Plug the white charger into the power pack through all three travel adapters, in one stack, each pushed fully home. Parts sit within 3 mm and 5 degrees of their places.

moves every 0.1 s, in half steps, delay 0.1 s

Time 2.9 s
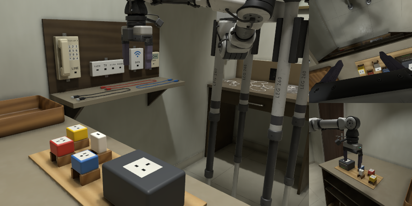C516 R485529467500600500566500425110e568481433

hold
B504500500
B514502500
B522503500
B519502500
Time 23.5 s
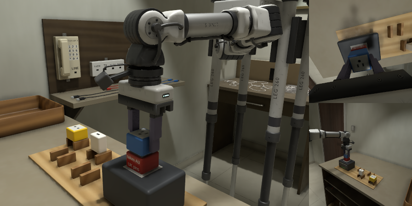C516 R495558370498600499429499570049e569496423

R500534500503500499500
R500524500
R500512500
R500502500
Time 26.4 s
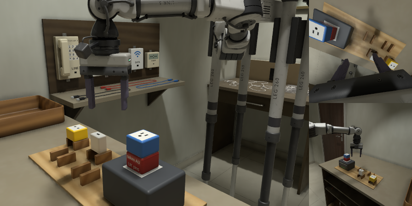C516 R470546400501600500400501507070e556485428

R423536590500440500500
R424538588500440500500
R425540586499440502500
R432540579499442502500
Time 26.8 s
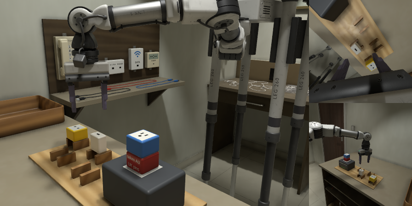C516 R453554421501600500407501463070e542485432

R441540570500448500500
R453538554500464500500
R465534540500480500500
R480526523
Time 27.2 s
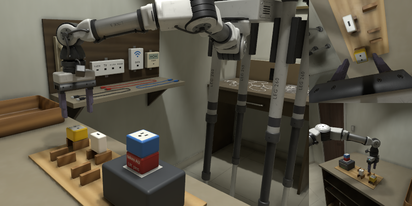C516 R441562436501600500427500432070e530488438

R492520509500498500500
hold
R500502500
hold
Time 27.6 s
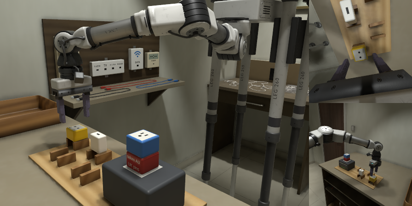C516 R438567439501600500429500429070e526490439

hold
hold
R501512503
R500526504
R500540504
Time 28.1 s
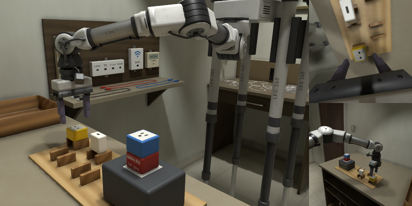C516 R438569440501600500429500429070e527491439

R500548504
R501548503
R500540500500500500460
R500526500500500500460
